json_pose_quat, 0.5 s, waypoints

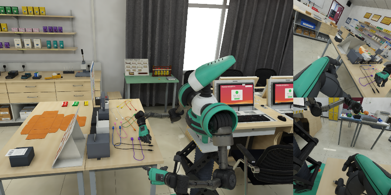R 327 -167 76, -44 12 -89, 26 97 0, 11, tips 18 28 106, 18 66 108, 6 43 74, -10 40 66, -21 39 60. L 397 289 216, -14 -90 -40, -99 15 1, 72, tips 15 12 123, 15 -106 124, 6 -44 74, -10 -40 67, -21 -39 60. Base. Camera 614 1160 934, -17 -92 -35, -98 17 3
{"right": {"position": [0.327, -0.167, 0.076], "rotation": [0.231, -0.126, -0.964, -0.032], "gripper": 0.011, "thumb": [0.018, 0.028, 0.106], "index": [0.018, 0.066, 0.108], "middle": [0.006, 0.043, 0.074], "ring": [-0.010, 0.040, 0.066], "little": [-0.021, 0.039, 0.060]}, "left": {"position": [0.397, 0.289, 0.216], "rotation": [0.416, 0.548, -0.634, 0.353], "gripper": 0.072, "thumb": [0.015, 0.012, 0.123], "index": [0.015, -0.106, 0.124], "middle": [0.006, -0.044, 0.074], "ring": [-0.010, -0.040, 0.067], "little": [-0.021, -0.039, 0.060]}, "base": [0.000, 0.000, 0.000]}

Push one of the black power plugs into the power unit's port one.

{"right": {"position": [0.335, -0.195, 0.029], "rotation": [0.230, -0.136, -0.963, -0.029]}, "left": {"position": [0.397, 0.288, 0.217], "index": [0.016, -0.106, 0.124], "ring": [-0.010, -0.041, 0.067], "little": [-0.021, -0.039, 0.059]}}
